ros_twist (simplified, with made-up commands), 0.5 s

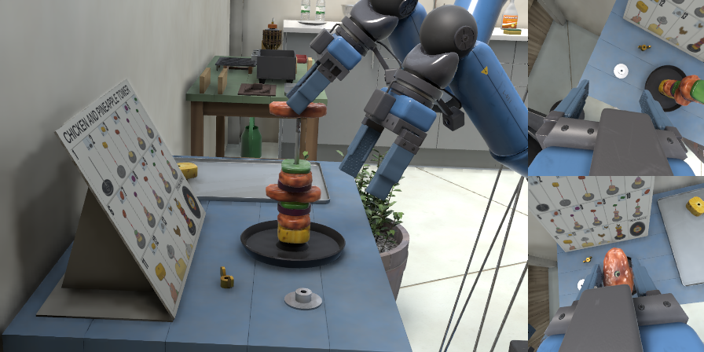R 562 115 266, 63 -11 -77, -17 -98 0, 55. L 504 325 199, 46 5 -88, 10 -100 0, 94. Base. Camera 778 1197 474, -14 -94 -30, -99 14 3

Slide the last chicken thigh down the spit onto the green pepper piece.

right_twist: {linear: {x: 0.000, y: -0.001, z: -0.015}, angular: {x: 0.01, y: -0.01, z: -0.01}}
right_gripper: {position: 0.052}
left_twist: {linear: {x: 0.000, y: 0.000, z: 0.000}, angular: {x: 0.00, y: 0.00, z: 0.00}}
left_gripper: {position: 0.094}
cmd_vel: {linear: {x: 0.000, y: 0.000}, angular: {z: 0.000}}
